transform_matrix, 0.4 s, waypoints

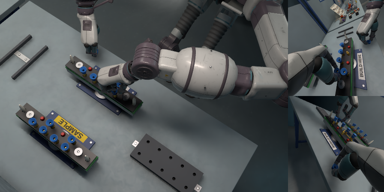R 633 -186 26, 0 -1 -100, 80 61 -1, 7, tips 22 39 153, 24 76 155, 9 56 78. L 761 49 129, 2 2 -100, -57 82 1, 8, tips 22 -37 153, 23 -78 155, 9 -54 80. Base. Camera 1088 428 1058, -36 -27 -89, -63 78 2
right matrix: -0.605 0.796 -0.002 0.633 0.796 0.605 -0.008 -0.186 -0.005 -0.006 -1.000 0.026; gripper: 0.007; thumb: 0.022 0.039 0.153; index: 0.024 0.076 0.155; middle: 0.009 0.056 0.078
left matrix: -0.818 -0.575 0.016 0.761 -0.574 0.818 0.024 0.049 -0.026 0.010 -1.000 0.129; gripper: 0.008; thumb: 0.022 -0.037 0.153; index: 0.023 -0.078 0.155; middle: 0.009 -0.054 0.080
base: 0.000 0.000 0.000

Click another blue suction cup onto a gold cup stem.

right matrix: -0.605 0.796 -0.001 0.632 0.796 0.605 -0.008 -0.186 -0.006 -0.006 -1.000 0.026; gripper: 0.000; thumb: 0.022 0.048 0.151; index: 0.025 0.067 0.153; middle: 0.009 0.056 0.079
left matrix: -0.823 -0.568 0.017 0.761 -0.567 0.823 0.023 0.050 -0.027 0.009 -1.000 0.130; gripper: 0.010; thumb: 0.022 -0.036 0.153; index: 0.023 -0.079 0.155; middle: 0.009 -0.054 0.082
